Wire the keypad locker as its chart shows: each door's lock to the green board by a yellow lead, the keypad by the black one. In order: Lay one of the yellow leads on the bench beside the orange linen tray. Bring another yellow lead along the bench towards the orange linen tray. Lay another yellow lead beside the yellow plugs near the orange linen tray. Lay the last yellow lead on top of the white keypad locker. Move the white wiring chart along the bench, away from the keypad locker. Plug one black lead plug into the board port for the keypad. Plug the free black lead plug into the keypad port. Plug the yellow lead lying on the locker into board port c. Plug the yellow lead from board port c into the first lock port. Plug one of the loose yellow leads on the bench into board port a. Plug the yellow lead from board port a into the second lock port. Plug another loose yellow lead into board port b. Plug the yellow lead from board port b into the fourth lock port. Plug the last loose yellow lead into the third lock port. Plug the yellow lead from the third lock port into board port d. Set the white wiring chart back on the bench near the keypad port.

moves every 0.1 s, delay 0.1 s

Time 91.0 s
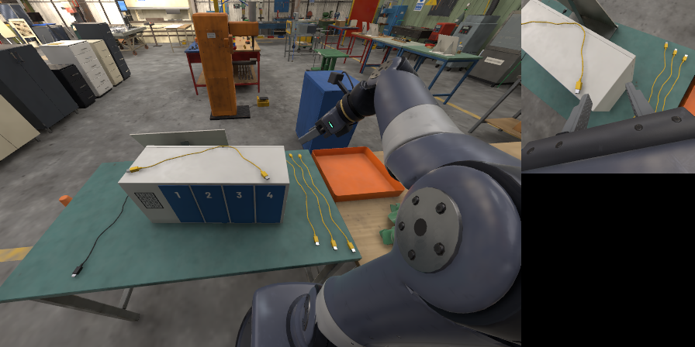C545 R535574365448577538560500580056e543528262 E500545

R500485500e500486499
R500479500e500480500
R501476500e500479500
R501476500e500479500
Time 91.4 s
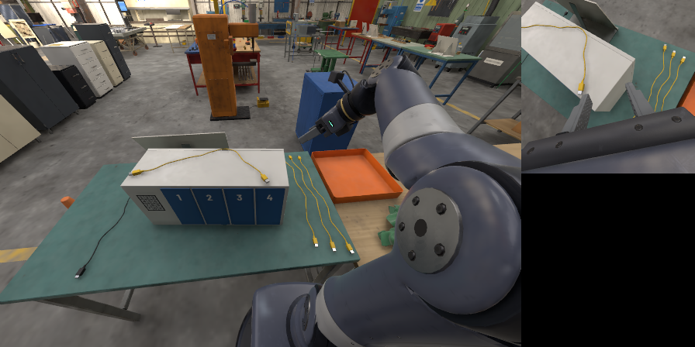C545 R535574365448577538560500580056e543528262 E500545

R500480499e500479499
R500488499e500482499
hold
hold
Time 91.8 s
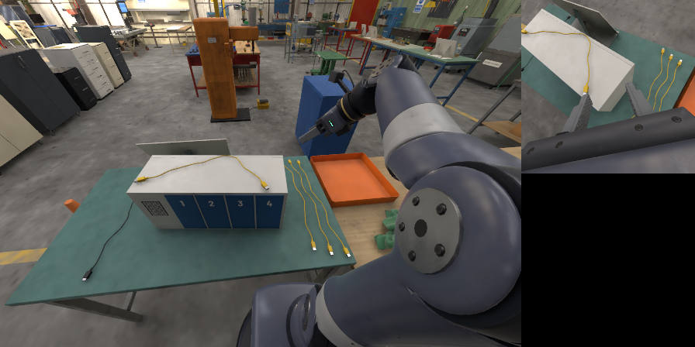C545 R535574365448577538560500580056e543528262 E500545

hold
hold
hold
hold
B499503500
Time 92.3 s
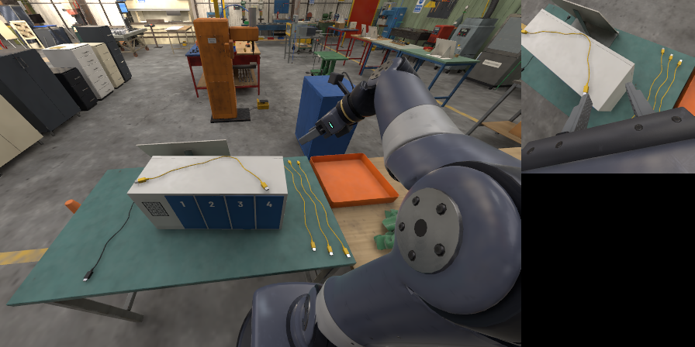C545 R535575365448577538560500580056e543528262 E500545

B498507500
B496511500
B495515499
B494519499
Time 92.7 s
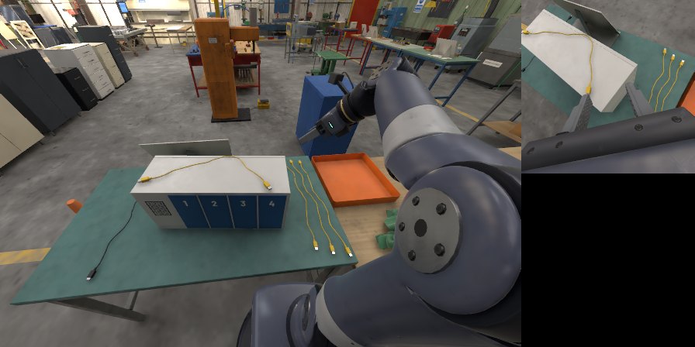C545 R535575365448577538560500580056e543528262 E500545

B493522500
B492526500
B490530499
B489533499
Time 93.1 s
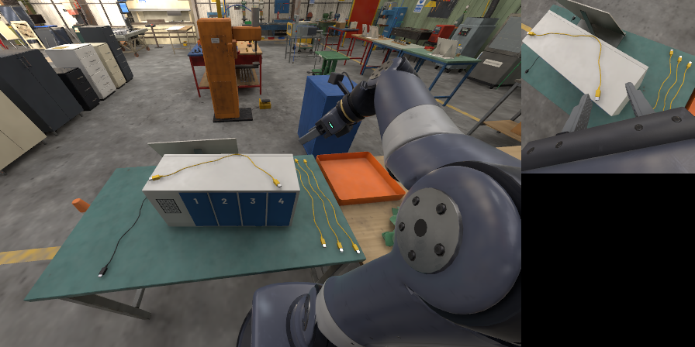C545 R535575365448577538560500580056e544528262 E500545

B488536499
B488540499
B487543499
B485546499
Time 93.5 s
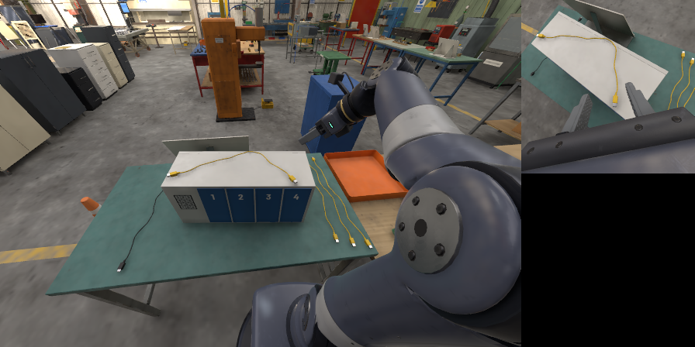C545 R535575365448577538560500580056e545528262 E500545

B484549498
B483552498
B483554499
B482556499
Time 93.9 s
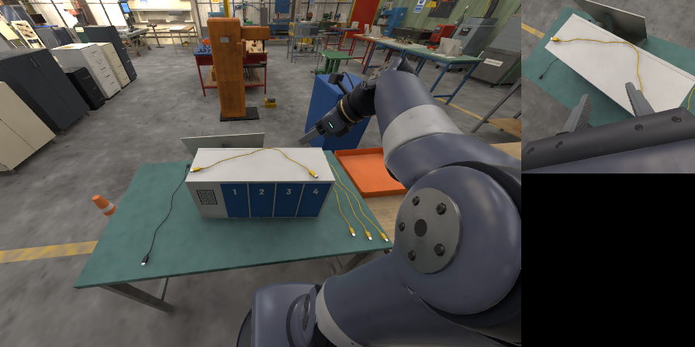C545 R535574365448577538560500580056e546528263 E500545

B481559498
B480561498
B479564498
B479566498
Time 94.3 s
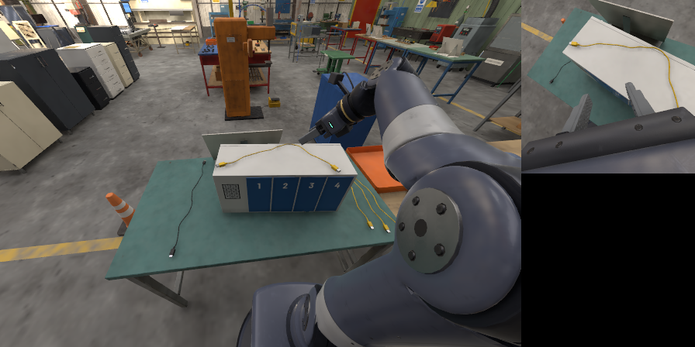C545 R535575365448577538560500580056e546528263 E500545

B479568498
B478568499
B477568499
B477570498
